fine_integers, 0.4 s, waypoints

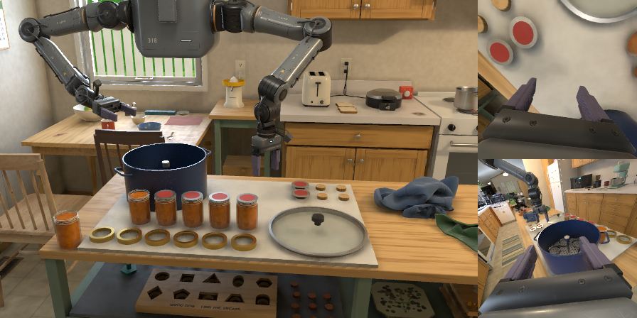R 238 -154 273, 41 89 -21, 91 -42 0, 84. L 344 394 122, 0 0 -100, 75 -66 0, 80. Base. Camera 1730 491 665, -93 -13 -34, -14 99 0
23757,-15430,27337,-17033,-10881,-13807,8400,34388,39444,12155,-28641,-12908,37,7983,0,0,0

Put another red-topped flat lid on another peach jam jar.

23754,-15411,27317,-17034,-10875,-13815,8400,24684,51884,6857,-28587,-12878,6,7983,-2,14,0
